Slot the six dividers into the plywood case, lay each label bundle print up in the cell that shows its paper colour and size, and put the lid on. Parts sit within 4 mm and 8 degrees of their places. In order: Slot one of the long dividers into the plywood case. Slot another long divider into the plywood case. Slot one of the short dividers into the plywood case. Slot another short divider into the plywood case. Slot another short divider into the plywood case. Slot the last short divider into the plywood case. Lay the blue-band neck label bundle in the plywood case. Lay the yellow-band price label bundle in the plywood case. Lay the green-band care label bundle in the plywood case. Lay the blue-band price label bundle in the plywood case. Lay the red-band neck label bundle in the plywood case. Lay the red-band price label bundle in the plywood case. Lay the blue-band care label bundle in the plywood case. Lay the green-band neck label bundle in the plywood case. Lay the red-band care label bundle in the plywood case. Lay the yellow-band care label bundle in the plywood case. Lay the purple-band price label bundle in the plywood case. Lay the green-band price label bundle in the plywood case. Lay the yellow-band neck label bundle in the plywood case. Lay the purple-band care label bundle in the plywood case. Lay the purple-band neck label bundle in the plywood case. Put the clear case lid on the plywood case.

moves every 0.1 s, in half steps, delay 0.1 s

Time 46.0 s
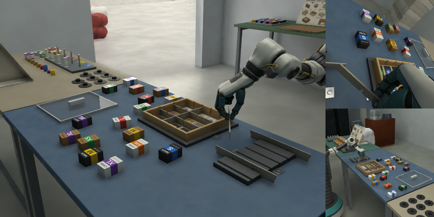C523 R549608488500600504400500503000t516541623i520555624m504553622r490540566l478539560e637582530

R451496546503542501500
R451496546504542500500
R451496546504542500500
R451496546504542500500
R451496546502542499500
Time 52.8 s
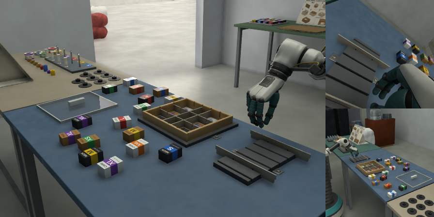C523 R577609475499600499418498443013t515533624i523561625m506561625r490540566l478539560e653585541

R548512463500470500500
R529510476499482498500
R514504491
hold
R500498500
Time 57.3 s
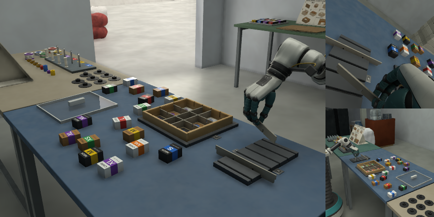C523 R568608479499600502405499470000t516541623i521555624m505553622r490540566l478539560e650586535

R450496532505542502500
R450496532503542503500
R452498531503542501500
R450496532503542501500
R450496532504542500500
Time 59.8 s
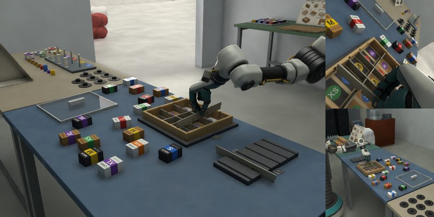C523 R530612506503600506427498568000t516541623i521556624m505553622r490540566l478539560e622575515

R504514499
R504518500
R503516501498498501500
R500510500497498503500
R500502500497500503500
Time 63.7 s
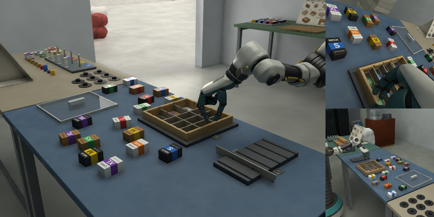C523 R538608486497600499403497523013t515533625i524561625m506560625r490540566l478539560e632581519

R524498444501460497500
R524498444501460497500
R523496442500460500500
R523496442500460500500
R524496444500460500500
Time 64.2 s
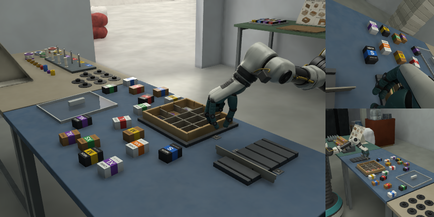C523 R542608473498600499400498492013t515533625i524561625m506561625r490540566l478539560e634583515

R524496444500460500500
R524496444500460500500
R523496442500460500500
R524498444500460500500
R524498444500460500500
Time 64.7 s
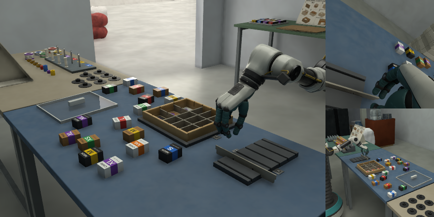C523 R548608457499600500411499455013t515533625i524561625m506561625r490540566l478539560e636584508

R524500444500460500500
R522506447500464500500
R520510452500470500500
R514506469500482500500
hold
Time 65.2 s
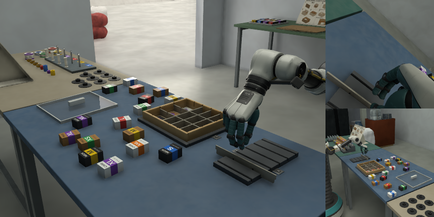C523 R553610445499600500427499432013t515533625i524561625m506561625r490540566l478539560e636583502

hold
hold
hold
hold
R503520501
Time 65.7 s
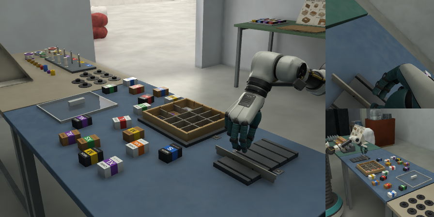C523 R553610444499600500429499430013t515533625i524561625m506561625r490540566l478539560e636583501

R503542501
R503552501
R502542499
R502524499
hold
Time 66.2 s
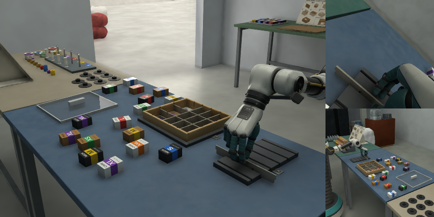C523 R553621444500600500429499430013t515533625i524561625m506561625r490540566l478539560e638584501

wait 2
Rt501507499i498496499m499495498
hold
Rt501507499i498496499m499495498
Rt501507499i499496499m499496499
Rt501506499i499496499m499496499
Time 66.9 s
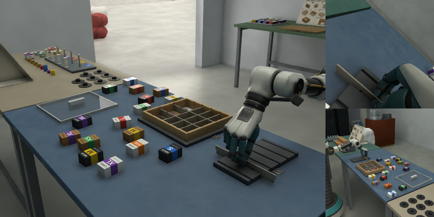C523 R553621444499600500429499430002t516539624i522557624m505556623r490540566l478539560e638584501

Rt501508498i499495499m499496499
Rt501511496i499495498m500495497
Ri500495498m500495497
Rt501512495
Rt500512495
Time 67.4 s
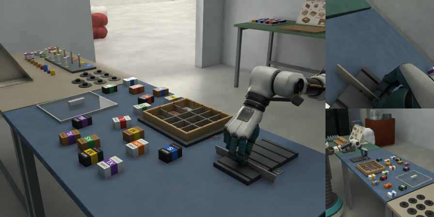C523 R553621444499600500429499430000t516541624i521556624m504554622r490540566l478539560e638584501

Ri500495498
hold
hold
R503464501
R503436503500502500500
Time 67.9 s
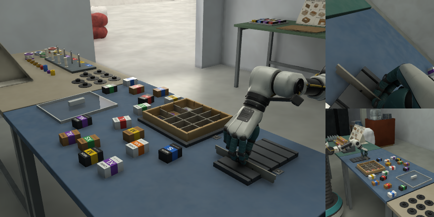C523 R553619444499600500429499430000t516542623i522556624m504554622r490540566l478539560e638584501

R502430506501514502500
R502450512503528501500
R503464518502536499500
R502470523502538499500
R502476529503538501500
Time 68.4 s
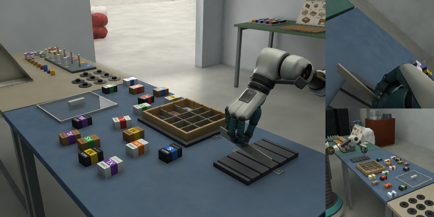C523 R553607447499600501415499447000t516542623i522556624m504554622r490540566l478539560e638584499

R501480532503538501500
R500486534503538501500
R500490534503538501500
R503494535503536501500
R503494535503536501500
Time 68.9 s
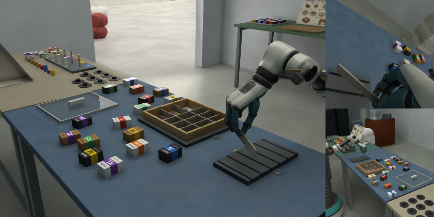C523 R553604456499600502403499477000t516542623i522556624m504554622r490540566l478539560e641585499

R501496536503536501500
R501498536503538501500
R502498538504534500500
R501496536502528499500
R501496525502516499500
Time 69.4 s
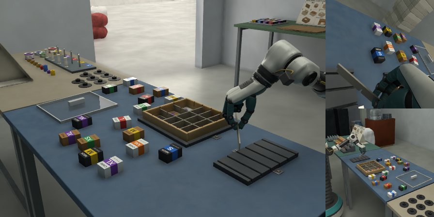C523 R553604465499600505400499506000t516542623i522556624m504554622r490540566l478539560e641586501

hold
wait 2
R502496499
hold
B500498500
B500492500
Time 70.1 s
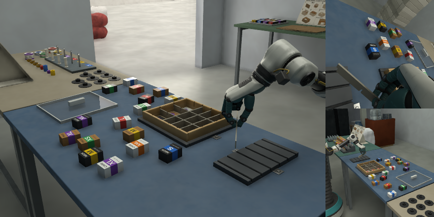C523 R552604467500600505400499509000t516542623i522556624m504554622r490540566l478539560e641586502

B501482500
R499498503500502500500 B502473499
B502465499
B502458499
R501498502 B503452499
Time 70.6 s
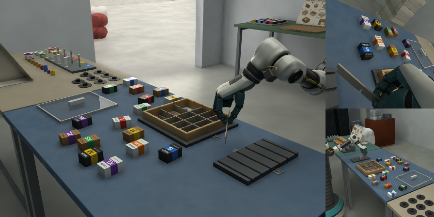C523 R544604476500600505400499510000t516542623i522556624m504554622r490540566l478539560e630586512

B503449499
B503448499
B503448499
B503448499
B503452499
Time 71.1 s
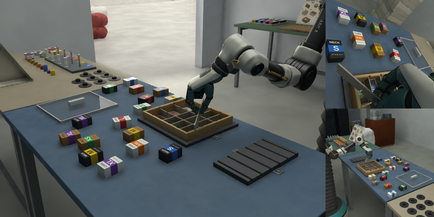C523 R526605495500600505401499510000t516542623i522556624m504554622r490540566l478539560e615586528

B503457499
B502465499
B502472499
B501480500
B500490500
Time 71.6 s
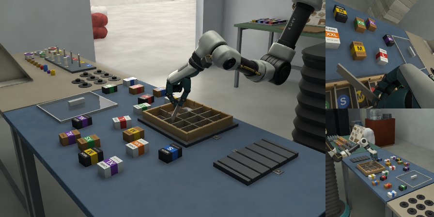C523 R510605511500600505401499510000t516542623i522556624m504554622r490540566l478539560e599586544

hold
hold
hold
hold
hold
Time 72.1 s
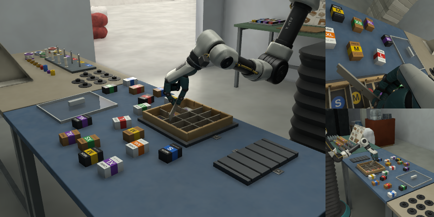C523 R510604512500600505401499510000t516542623i522556624m504554622r490540566l478539560e598586545

hold
hold
hold
R503496501500502500500
R501500515500516500500
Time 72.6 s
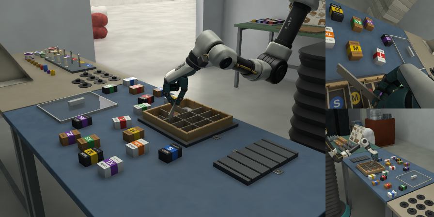C523 R510605512500600505401499510000t516542623i522556624m504554622r490540566l478539560e598586546

R501502530502532499500
R499504537503540501500
R500504539503542501500
R500506539504542499500
R499504537504542499500
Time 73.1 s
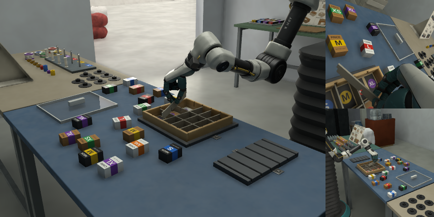C523 R509606519501600506406499534000t516542623i522556624m504554622r490540566l478539560e597585546

R499504537502542499500
R502504538502540499500
R500504540502536499500
R500504539502532499500
R501502525502520499500
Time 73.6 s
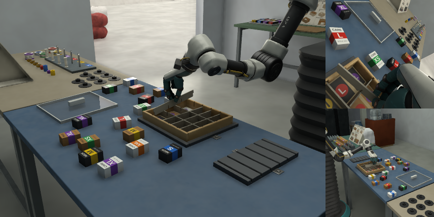C523 R509608530505600506425499566000t516542623i522556624m504554622r490540566l478539560e592583548

hold
hold
hold
R504504500501498502500
R505512502501496502500
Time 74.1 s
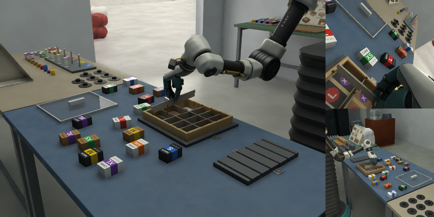C523 R509609532505600507429499571000t516542623i522556624m504554622r490540566l478539560e592583548

R507516502
R504514500501500502500
R504512499501500502500
R503514497
R501516497
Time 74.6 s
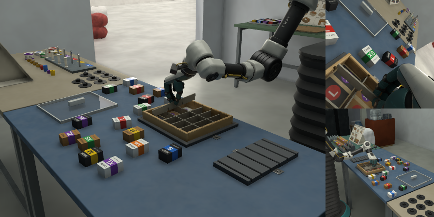C523 R509613532504600508428498570000t516542623i522556624m504554622r490540566l478539560e594584549

R502518499
R500514500498500501500
R502508499497500503500
R502502499498500505500
R504502499496500506500
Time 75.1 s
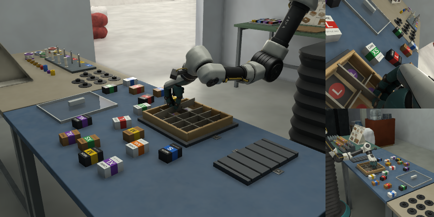C523 R509617532503600506428498570000t516542623i522556624m504554622r490540566l478539560e596585549

R503502501496500506500
R503504503496500506500
R503506503496500506500
R504508500496500506500
R504508500
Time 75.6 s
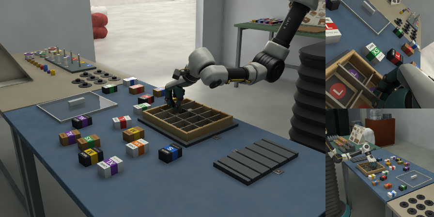C523 R509619532498600503428497570000t516542623i522556624m504554622r490540566l478539560e598586552

R504508500
R503506501
hold
R502500499
hold
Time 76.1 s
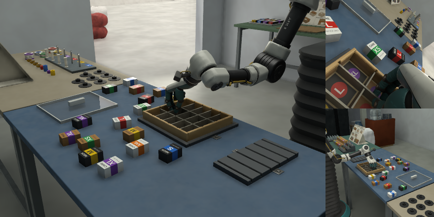C523 R509621532497600502429496570000t516542623i522556624m504554622r490540566l478539560e599587552

hold
R502494499t500506498i500497499m500498499
R502492499t500499500i500499500m500499500
R502490499t500498500i500502500m500502500
R502484499t500496500i500504500m500504500
R499462503500496500500t500487500i500512500m500513501
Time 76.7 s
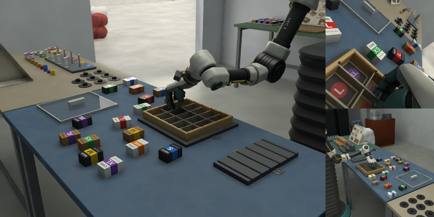C523 R509620532497600502429496570002t516539624i522557624m504555622r490540566l478539560e598586552

R496444506500490500500t499474500i501524501m500525502
R490446514500480500500t499468501i501530501m501528503
R487462522499468498500i501521501m502522502
R481476529499462498500i501510500
R479482529500458500500
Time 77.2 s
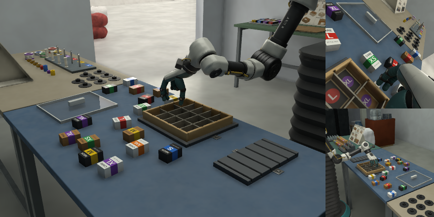C523 R507610536498600502418497557065t515507625i523588626m505586625r490540566l478539560e595585562

R478488532500460500500m501502500
R478492532500460500500
R477494530498460501500
R477496530500460500500
R478496532499460498500
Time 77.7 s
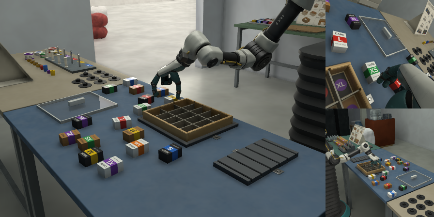C523 R501608544498600501403497526070t515504625i523589626m506589626r490540566l478539560e591578582

R478496532499460498500
R478496532500460500500
R477496530500460500500
R477496530500460500500
R477496530497460499500
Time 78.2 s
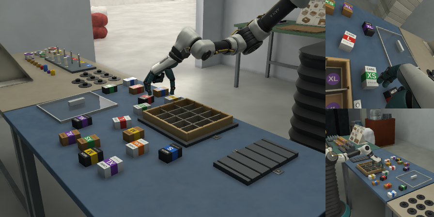C523 R495609551499600501400499495070t515504625i523589626m506589626r490540566l478539560e588567598

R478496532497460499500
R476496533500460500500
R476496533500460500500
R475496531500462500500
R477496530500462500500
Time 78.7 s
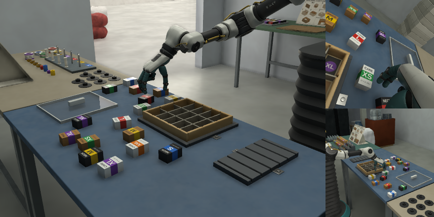C523 R489609559500600500408500460070t515504625i523589626m506589626r490540566l478539560e582553608

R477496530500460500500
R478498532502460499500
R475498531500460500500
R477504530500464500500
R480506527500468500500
